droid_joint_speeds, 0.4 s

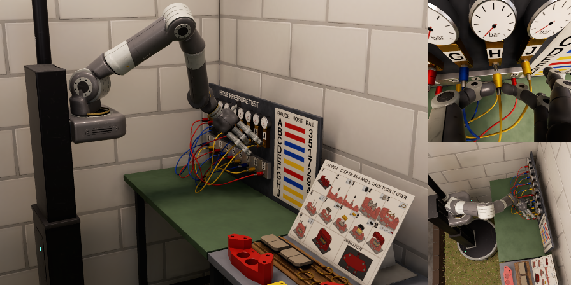R joints 40 52 46 122 55 -49 46, 689 -37 239, 68 -14 -72, -20 -98 0, 9, tips 0 -19 159, 30 93 177, 0 13 161, -30 92 177. Torso joints 987. Base. Camera -509 -1946 830, 47 85 -26, 88 -48 -1

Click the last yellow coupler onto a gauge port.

[-0.05, 0.02, -0.03, -0.10, 0.03, 0.06, -0.07, 1.00, 0.000, 0.000, 0.000, 0.000, 0.000, 0.000, 0.000, 0.000, 0.000, 0.000, 0.000, 0.000, 0.000, 0.000, 0.000, 0.000]
